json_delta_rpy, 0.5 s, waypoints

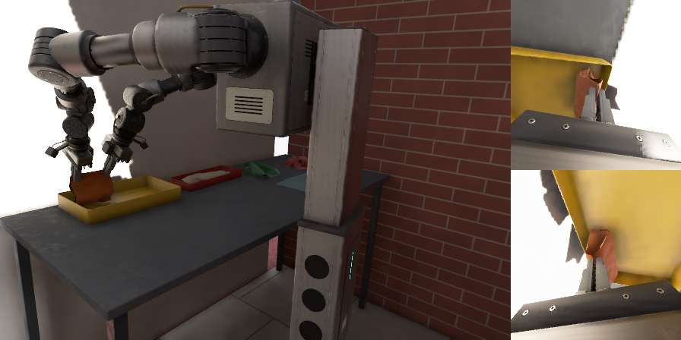R 677 48 114, 45 15 -88, -89 18 -42, 4. L 697 150 112, 40 -16 -90, 89 -18 42, 4. Base. Camera -341 856 448, 46 -85 -25, -88 -48 4

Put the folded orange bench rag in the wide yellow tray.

{"right": {"position": {"x": -56.4, "y": 10.4, "z": -44.6}, "rotation": {"roll": -0.1, "pitch": 0.1, "yaw": 0.0}, "grip": 0.00}, "left": {"position": {"x": -56.4, "y": 11.2, "z": -43.3}, "grip": 0.06}}
